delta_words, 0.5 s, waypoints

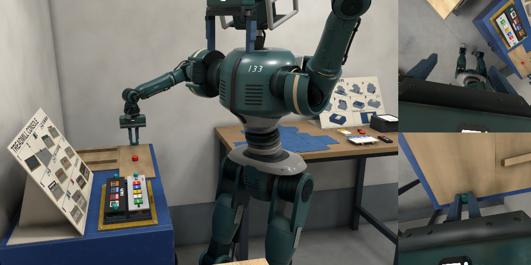R -295 552 1651, 0 100 0, -98 0 -19, 14. L 73 87 974, 0 100 0, -72 0 70, 110. Base. Camera 1472, -1 30 96, 100 2 0

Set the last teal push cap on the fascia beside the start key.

R right 1 up 42 near 9 close 14 B500500500
